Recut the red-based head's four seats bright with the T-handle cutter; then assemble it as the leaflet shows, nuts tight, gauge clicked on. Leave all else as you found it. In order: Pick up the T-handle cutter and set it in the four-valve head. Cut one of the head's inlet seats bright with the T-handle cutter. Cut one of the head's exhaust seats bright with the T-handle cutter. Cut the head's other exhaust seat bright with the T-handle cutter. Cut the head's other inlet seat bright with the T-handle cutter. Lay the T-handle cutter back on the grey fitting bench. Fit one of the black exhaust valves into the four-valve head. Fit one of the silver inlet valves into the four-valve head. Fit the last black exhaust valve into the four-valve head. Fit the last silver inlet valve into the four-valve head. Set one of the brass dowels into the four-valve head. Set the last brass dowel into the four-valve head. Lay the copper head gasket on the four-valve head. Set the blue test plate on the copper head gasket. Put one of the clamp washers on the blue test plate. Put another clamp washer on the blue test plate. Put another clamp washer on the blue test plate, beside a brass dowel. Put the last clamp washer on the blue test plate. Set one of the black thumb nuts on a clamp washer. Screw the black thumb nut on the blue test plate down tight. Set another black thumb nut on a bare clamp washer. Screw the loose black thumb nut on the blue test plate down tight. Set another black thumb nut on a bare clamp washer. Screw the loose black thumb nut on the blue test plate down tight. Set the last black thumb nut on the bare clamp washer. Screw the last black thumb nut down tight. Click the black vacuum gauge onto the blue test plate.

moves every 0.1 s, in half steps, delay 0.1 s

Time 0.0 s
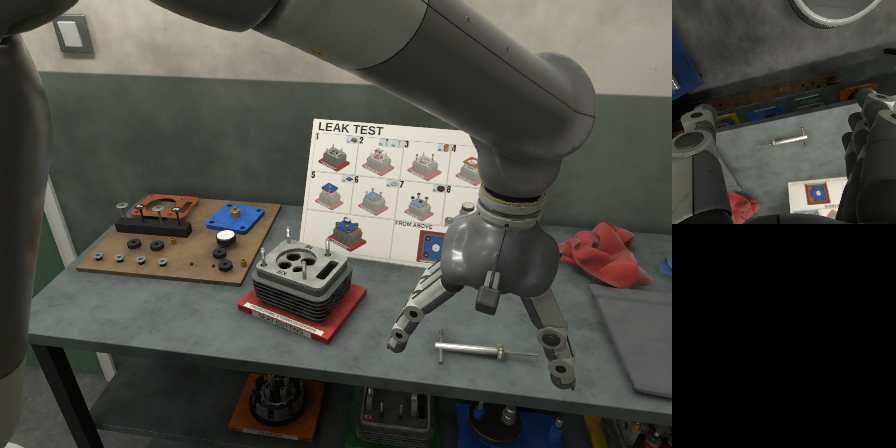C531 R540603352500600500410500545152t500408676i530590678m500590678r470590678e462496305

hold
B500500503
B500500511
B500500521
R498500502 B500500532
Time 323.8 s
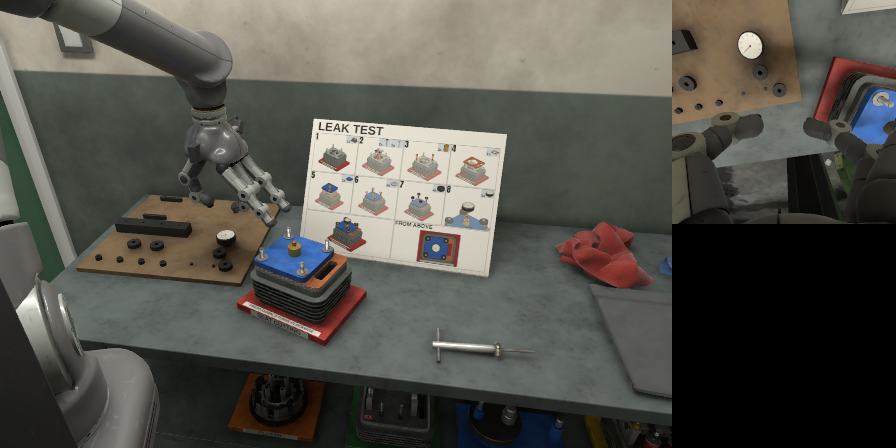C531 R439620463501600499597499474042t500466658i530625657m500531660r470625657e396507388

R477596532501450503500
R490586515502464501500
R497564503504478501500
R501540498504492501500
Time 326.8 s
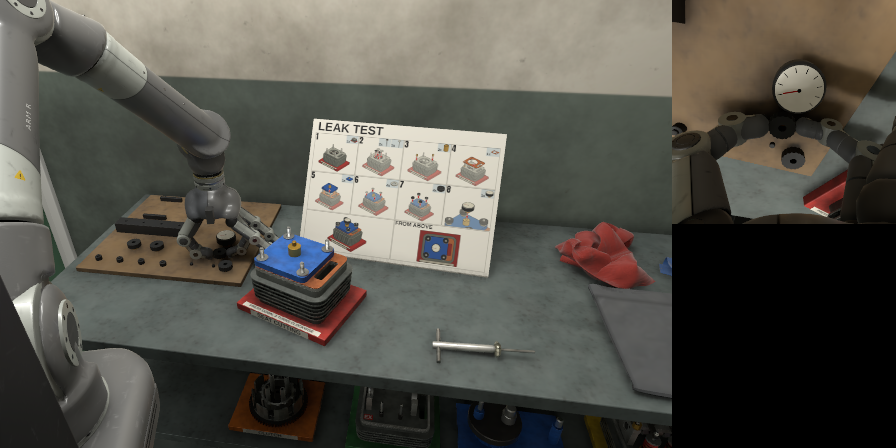C531 R435652469500600500599500511026t500472657i530620660m500521659r470621660e398519403

R500474500t500505499i500492506m500493498r500492506
R503450499i500492506r500492506
R503426497500498500500i500492505r500492505
R507404492500496500500i500492505r500492505
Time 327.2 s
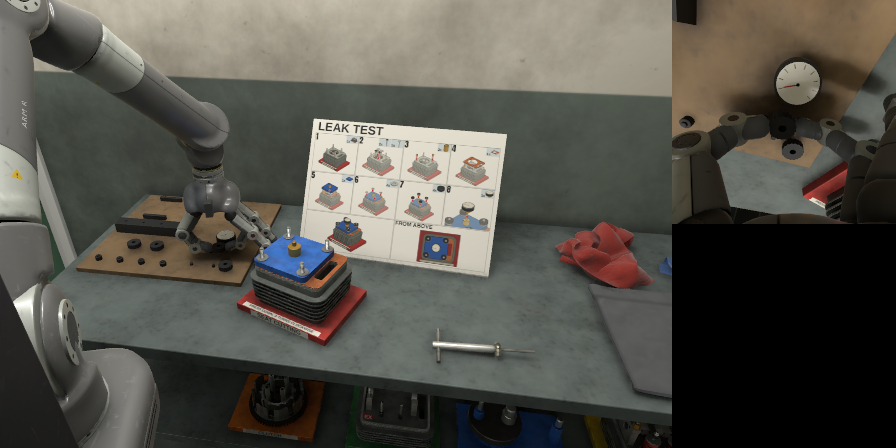C531 R435644469500600500599500512024t500473657i530612667m500521660r470612667e398514398

R513390488500496500500i500492505r500492505
R524388477498494499500i500492505m500492496r500492505
R536394463498494499500i500492504r500492505
R554416446498494499500
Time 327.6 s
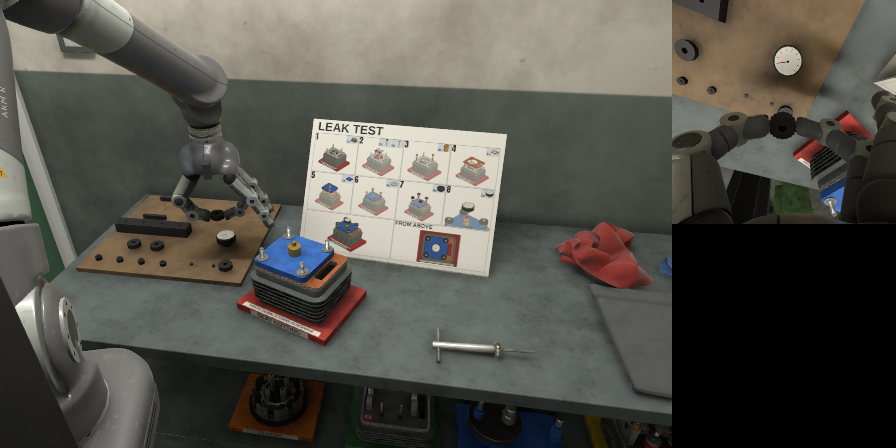C531 R438624466500600501599500515024t500474658i530603672m500521660r470603672e401506388

R569442431497494501500i500495502r500497501
R579470422497494501500i500496502
R583490417498494499500
R585500416498494499500r500497501
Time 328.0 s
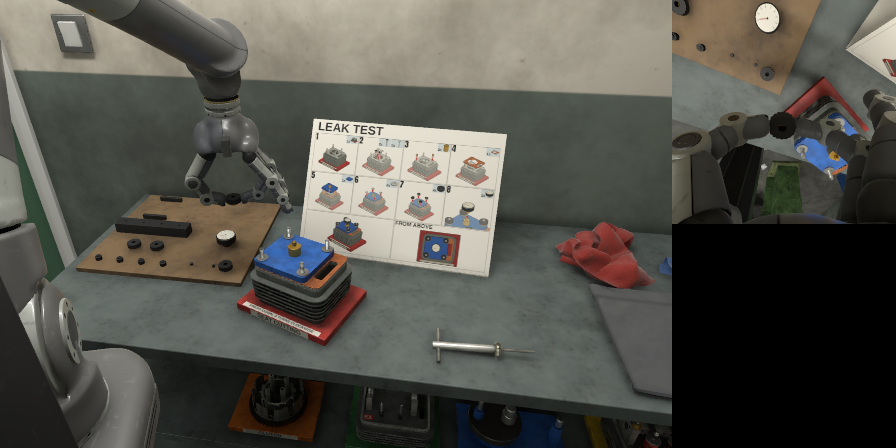C531 R452610452500600501598500519024t500473658i530596675m500521660r470597675e409498374

R584502415498494499500
R584502415498494499500
R580502418498494499500
R571506429
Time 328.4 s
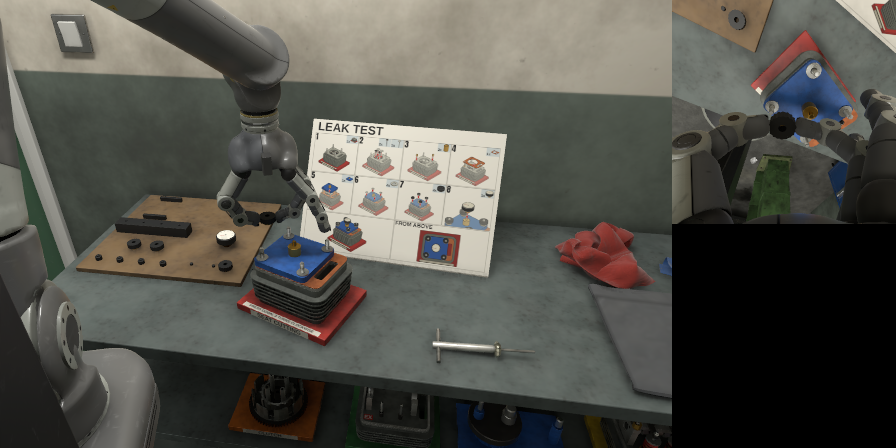C531 R473610431500600500597500525024t500473658i530594676m500521660r470595676e418494364

R557510443
R536516465
R515518484
R503514497500498500500
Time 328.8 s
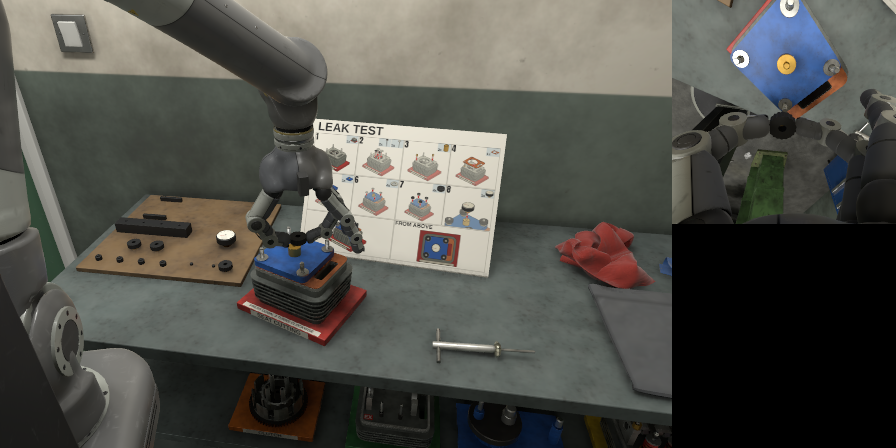C531 R484613420500600500597500526024t500473658i530594676m500521660r470595676e420494364

hold
hold
hold
R500512500e493504512
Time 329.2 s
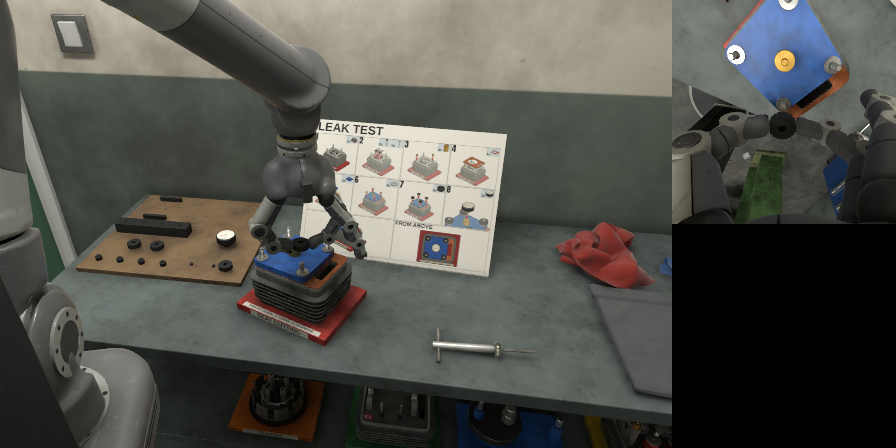C531 R484614420500600500596500526024t500473658i530594676m500521660r470595676e420494364

R501524498
R500528500
R500526500
R500522500
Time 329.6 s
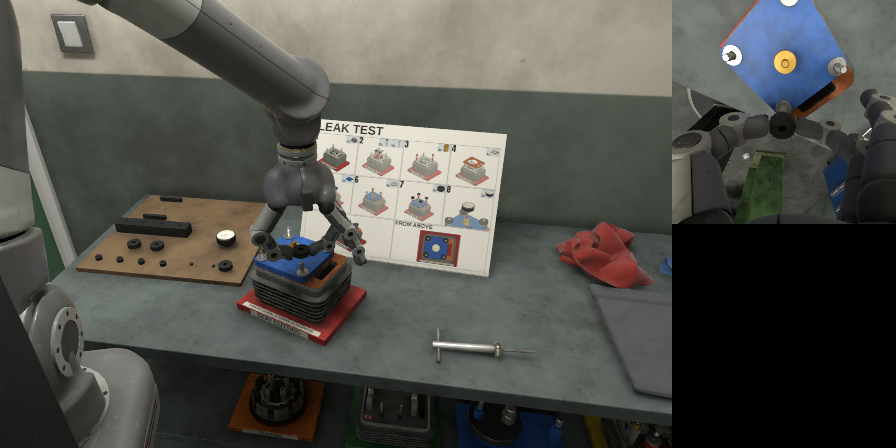C531 R484619420500600500596500526024t500473658i530594676m500521660r470595676e420495368

R500518500
R500514500
R500514500
R498514499
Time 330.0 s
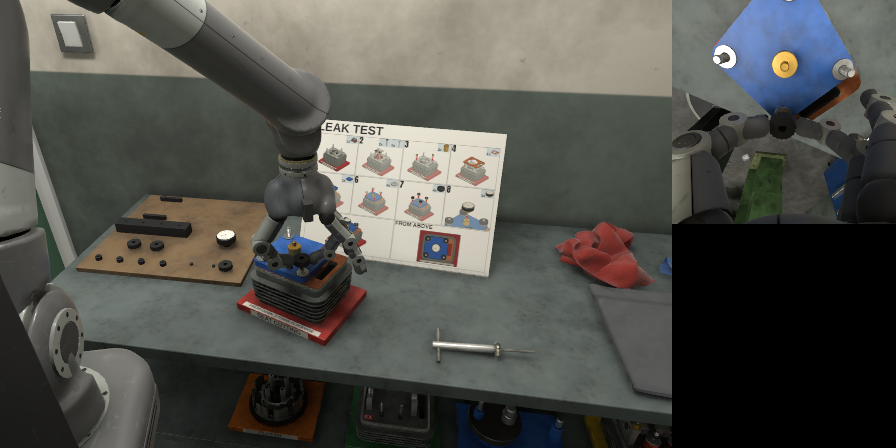C531 R484623420500600500596500526024t500473658i530594676m500521660r470595676e420497372

R500512500
R500506500
hold
hold
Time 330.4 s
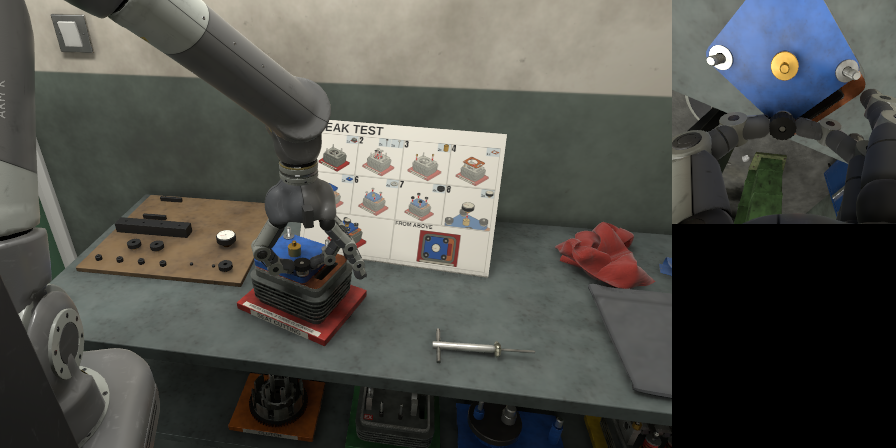C531 R484625420500600500596500526025t500473658i530594676m500522659r470595676e420497373

Rt500503499m500494498
Rt500501500m500498500
Rt500499500m500501500
Rt500498500m500502500
Rt500496500m500503500
Rt500495500m500504500
Rt500494500i500515492m500509500r500514492
R500500500t500496500i500520489m500507500r500517491
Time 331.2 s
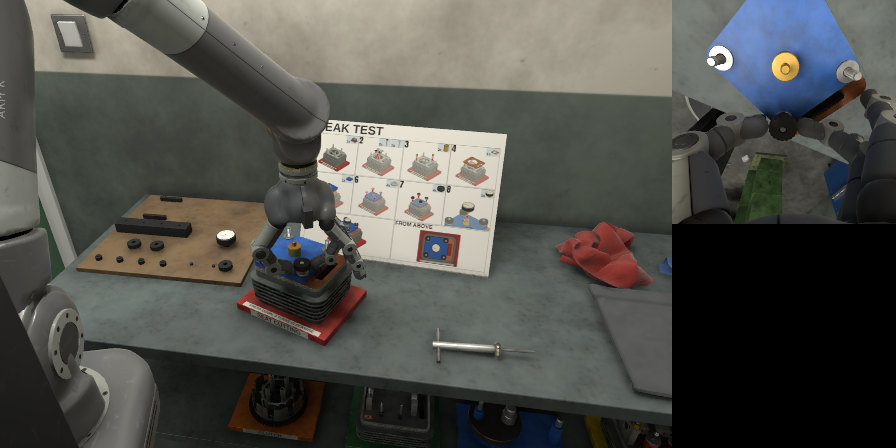C531 R484625420500600500596500526033t500469658i530595676m500525660r470595676e420497373

Ri500523485r500517490
Ri500516489r500515490
Ri500511491r500513490
Ri500506495r500510492
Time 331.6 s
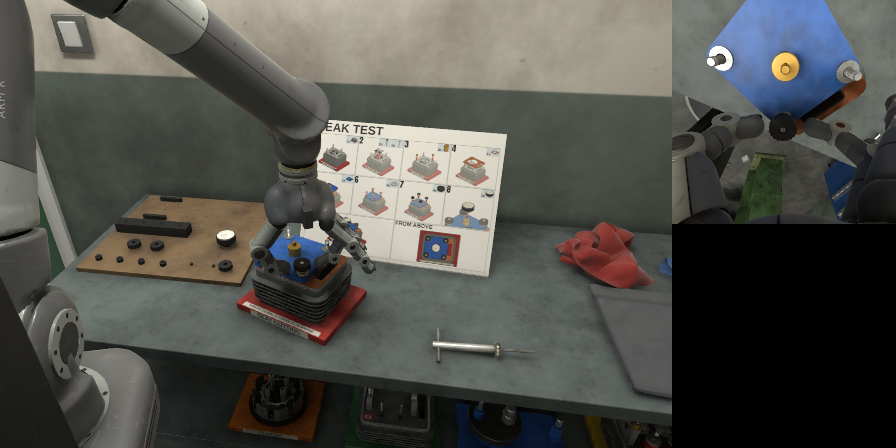C531 R484625420500600500596500526042t500466657i530620661m500531660r470616664e420497373

R498500499501500498500i500502498r500506495
R484504496500500494500i500505496
R470506490502500490500
R467504474i500503497
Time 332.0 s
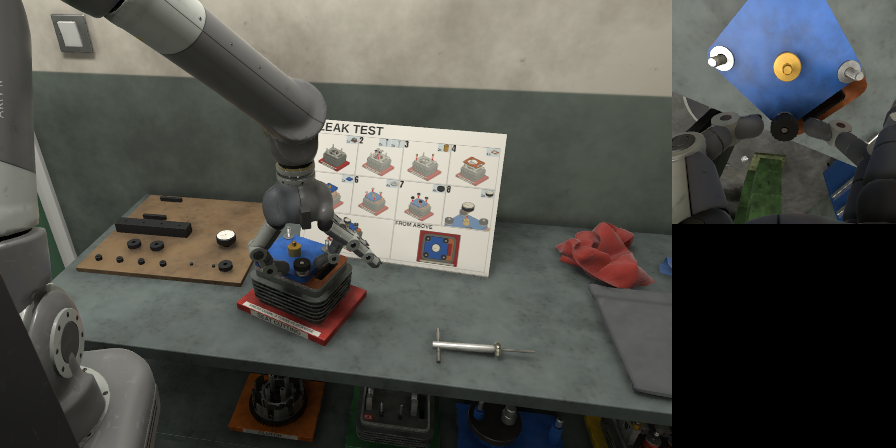C531 R482626419503600501596497526042t500466658i530623659m500532660r470624657e418496369

R483502463501500498500m500498500
R538500476m500491499
R584498506m500489498
R555500530m500495499
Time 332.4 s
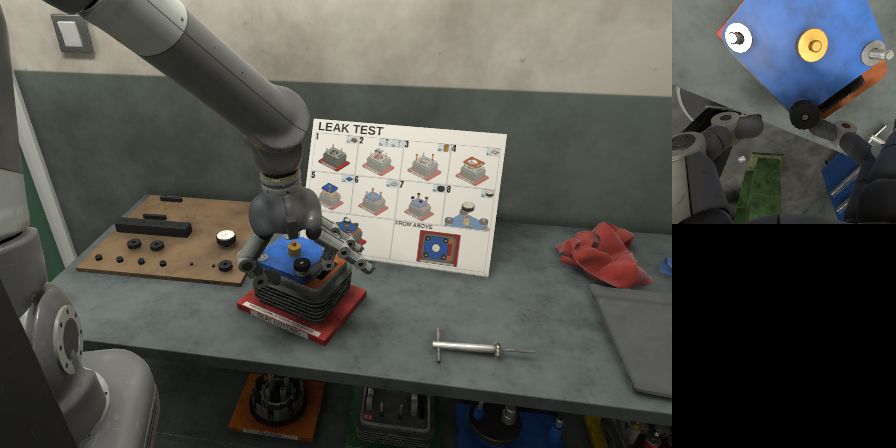C531 R482626414505600502596495526045t500466658i530625657m500535661r470624657e419495366

R496500542m500499500
R485496554m500501500
R500500558t500505499
R465504529t500507499
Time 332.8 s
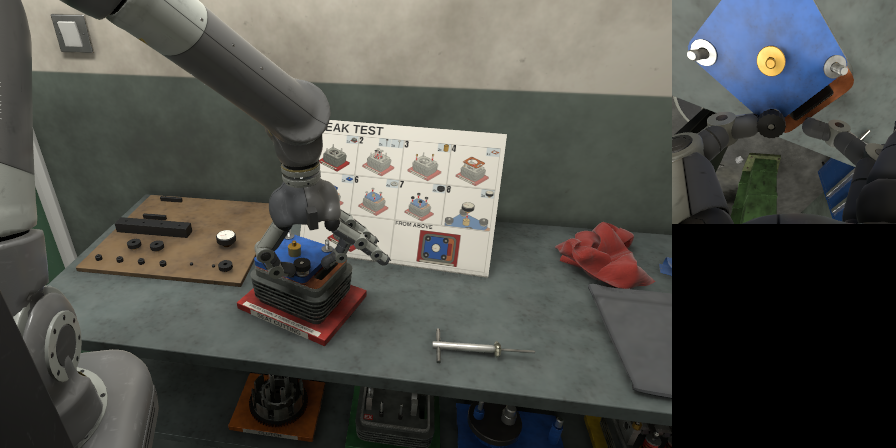C531 R487626423505600501596495527046t500461659i530625657m500531660r470624657e420499376

R415504492m500501500
R441500465
R502500458t500501500
R516504448t500499500
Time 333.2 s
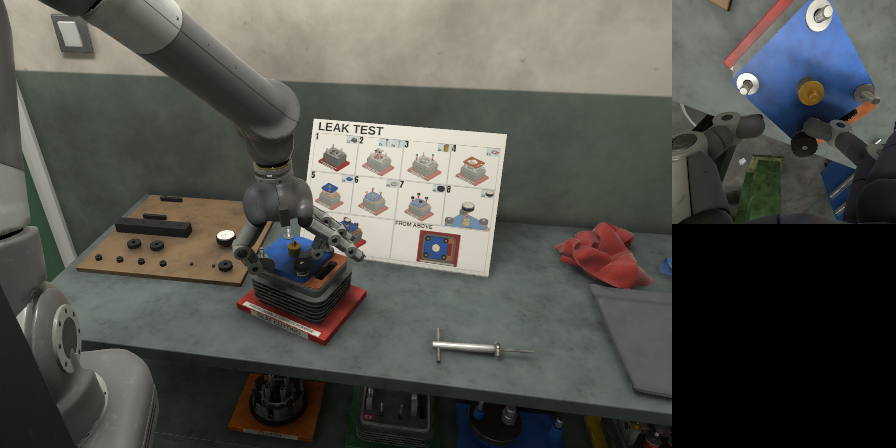C531 R477626422506600502596494527045t500468658i530625657m500536661r470624657e417495368

R501502444m500494499
R537496472m500491498
R586496506m500488497
R558500532m500495498
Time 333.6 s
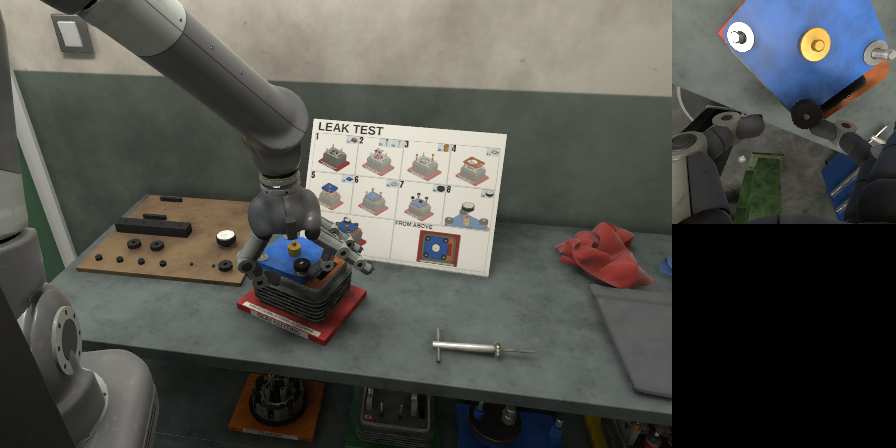C531 R485626415505600502596495527042t500467658i530625657m500532660r470624657e421496370

R496500542m500499500
R484496556m500502501
R500500558
R465502527t500506498
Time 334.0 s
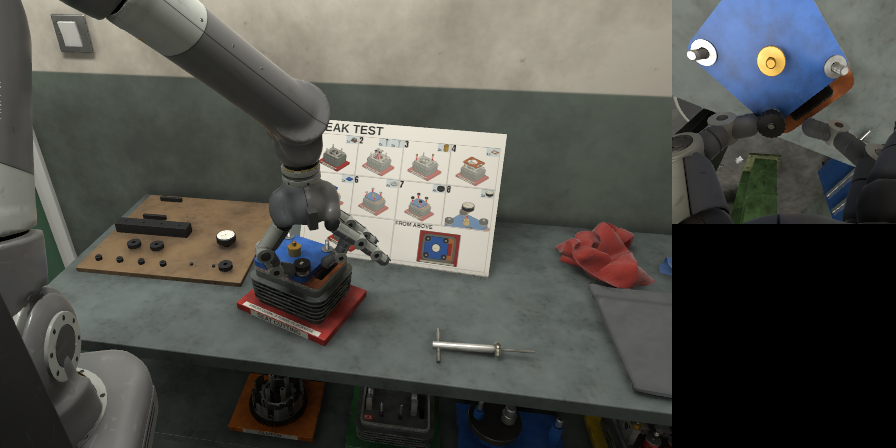C531 R487626421504600502596495527045t500461659i530625657m500530660r470624657e420498374

R415502492t500508498e464480455
R440500467t500504499
R500502457t500501500
R518504449t500499500m500498499
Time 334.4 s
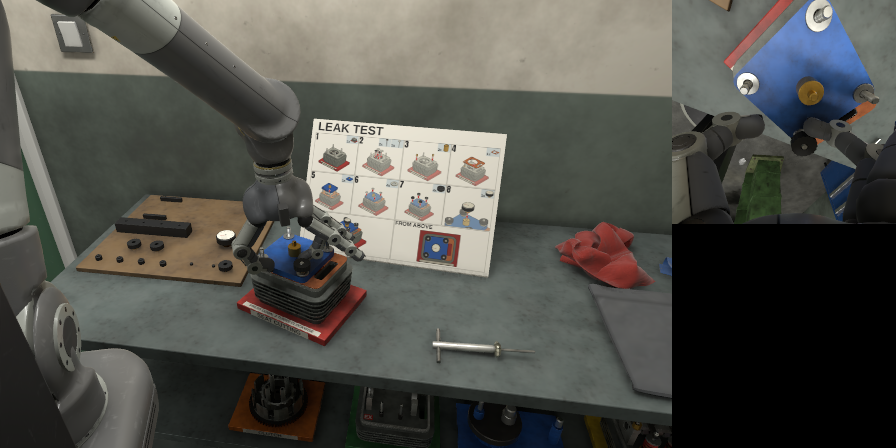C531 R477626422506600502596494527044t500468657i530625657m500535661r470624657e416496369

R503502443m500494498
R535498471m500491497
R582496505m500488496
R559498530m500495499
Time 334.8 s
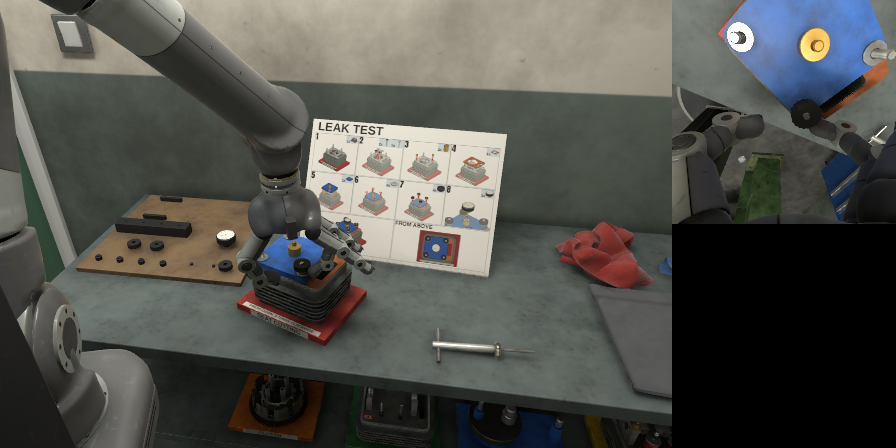C531 R482626414505600502596495527044t500467657i530625657m500534660r470624657e418495366

R500500539m500500501
R486496552t500502500m500502501
R502500559
R470504533t500506499
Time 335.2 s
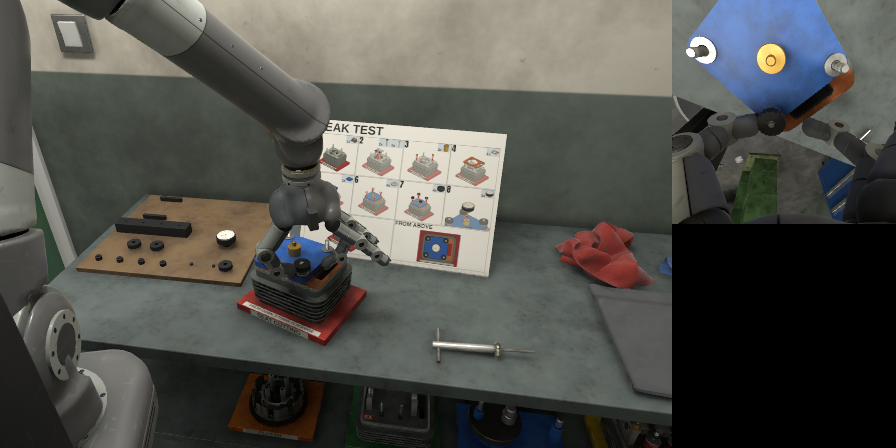C531 R487626423505600501596495527047t500461659i530625657m500531660r470624657e419499377

R418504495t500508498
R435500469t500505499
R497500458t500501500
R517504451t500499500
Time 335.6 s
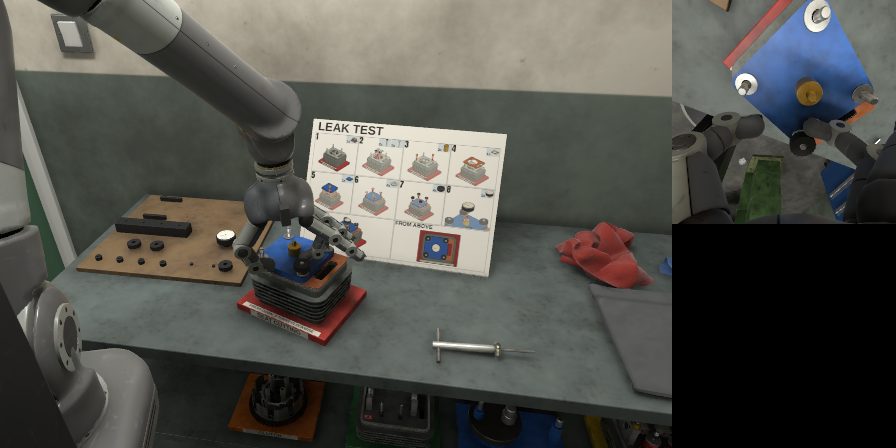C531 R477626422506600502596494527044t500468657i530625657m500535661r470624657e416496369

R502502441m500495499
R529498466m500491498
R581496502m500488497
R566498529m500494498
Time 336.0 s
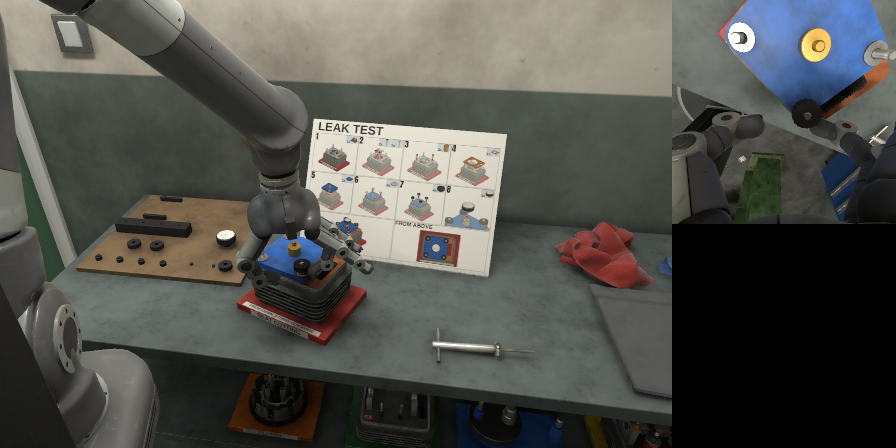C531 R484626414505600502596495527043t500467657i530625657m500532660r470624657e420496370

R504500538m500499500
R480496556m500502501
R497500572t500504500
R511502552
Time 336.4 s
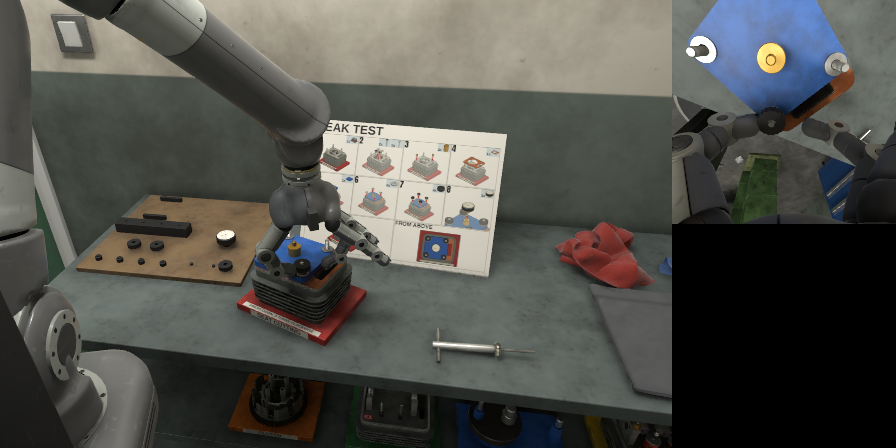C531 R487626423505600502596495527045t500462659i530625657m500530660r470624657e419499377

R506500517t500506499
Rt500502500
hold
R498500499t500499500
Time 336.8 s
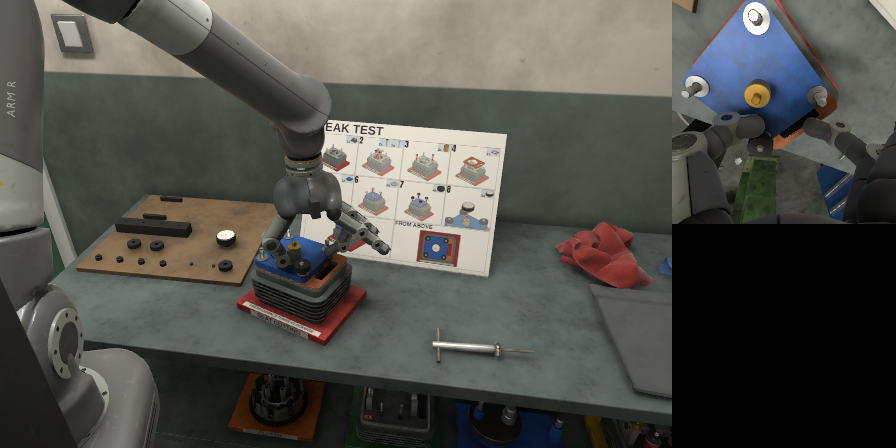C531 R488626428505600501596495526041t500467658i530625657m500531660r470624657e419500379

R460502488
R414504472
R438502460
R499500454
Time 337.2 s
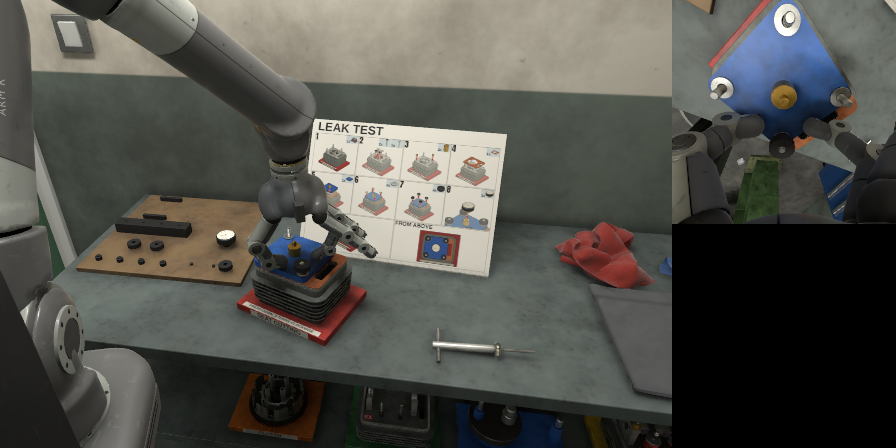C531 R479626425505600502596495526042t500466658i530625657m500531660r470624657e416497373

R517502451
R500502442m500495498e503490465
R523498464m500491497e500502504
R574498497m500487496e514520557
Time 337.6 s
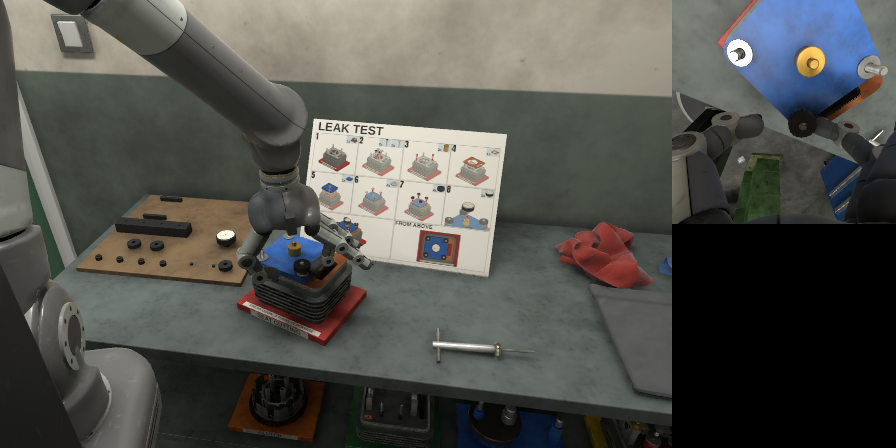C531 R479626414505600502596495527050t500466658i530625657m500540662r470624657e417495366

R577498524
R517500537m500499500
R484496545m500502501
R498498559t500504499
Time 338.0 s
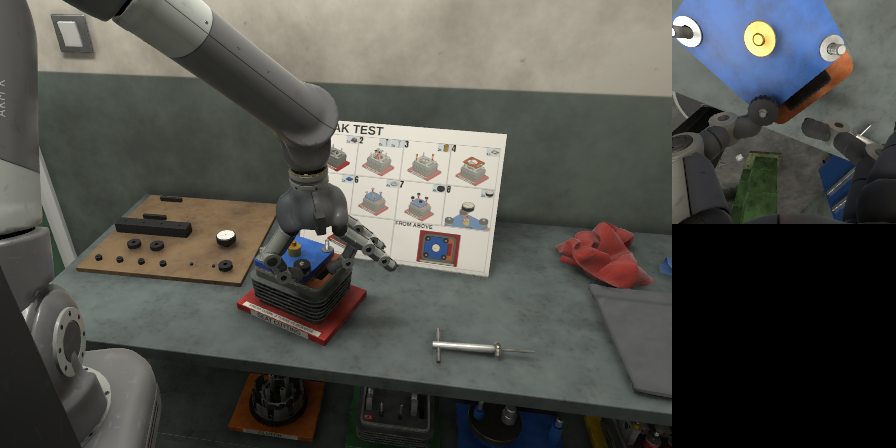C531 R488626418504600502596495527044t500462659i530625657m500530659r470624657e418498375

R488502545t500506498
R438504510t500509497
R419502481
R470500462t500501500
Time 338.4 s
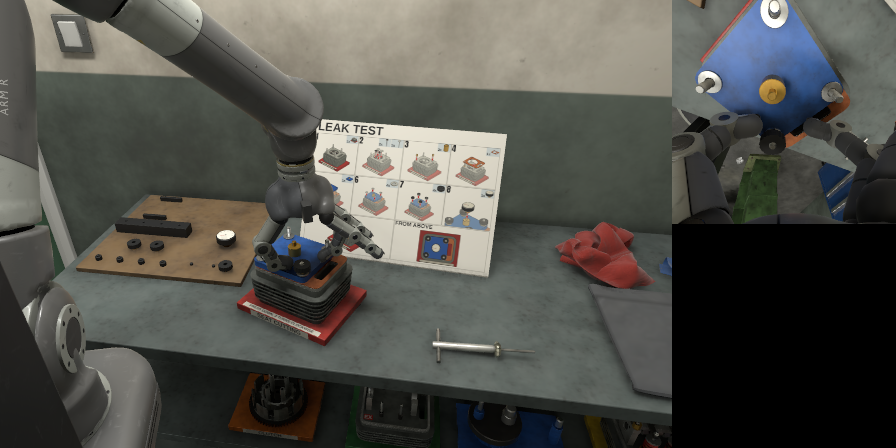C531 R479626424505600501596495526041t500467657i530625657m500531660r470624657e414497372

R513502456
R508504443
R508500454m500492499
R552496484t500499500m500488497
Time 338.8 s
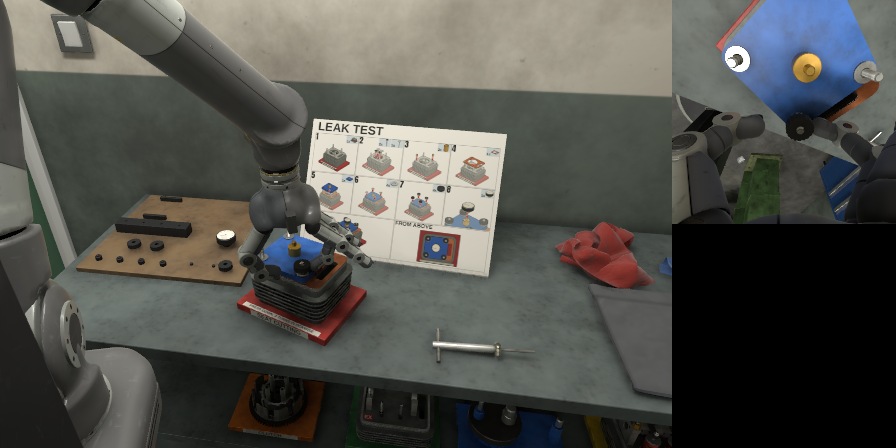C531 R479626417505600502596495527050t500467658i530625657m500541662r470624657e416495367

R585496514m500489497
R543500532m500497499
R488500540m500501500
R486498557m500503501
